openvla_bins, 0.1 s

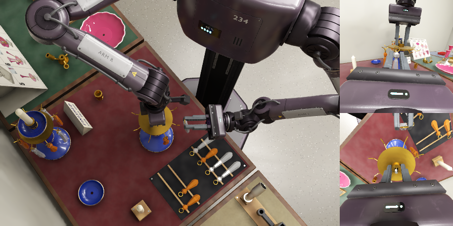R -46 13 1217, -2 33 94, 14 94 -32, 25. L 58 32 1243, -97 2 -24, -10 -94 33, 17. Base. Camera 1387, 2 -33 -95

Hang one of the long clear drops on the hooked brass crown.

128 128 128 128 128 128 0 128 128 128 128 128 128 1 128 128 128
